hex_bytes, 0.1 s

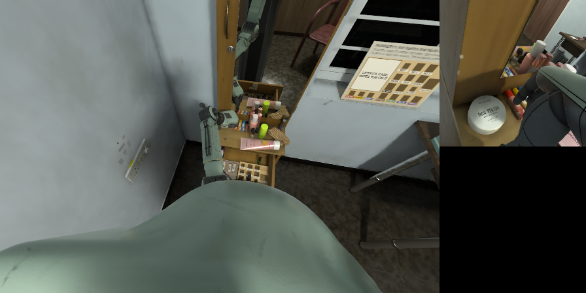R 42 822 638, -3 98 19, 89 -6 45, 54, tips 19 6 149, 19 106 150, 7 52 90, -14 49 79. Base. Camera 1005, 0 86 51, 100 0 0

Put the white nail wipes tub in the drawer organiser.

8057FC7FF800807812888800800800800800800800800800800800800800800800
